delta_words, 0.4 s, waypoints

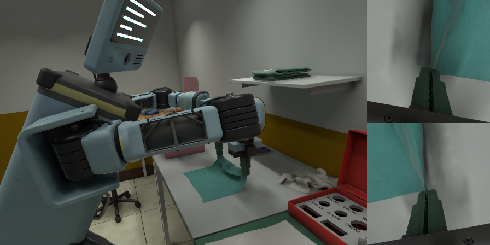R 188 396 781, -1 100 1, 96 1 27, 2. L 123 396 987, -1 100 0, -96 -1 -29, 2. Base. Camera 466, -2 24 97, 100 10 0

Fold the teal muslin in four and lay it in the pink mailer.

R left 40 up 13 near 11 tipaway 0 open 1 L left 40 up 12 near 10 tipaway 0 open 1
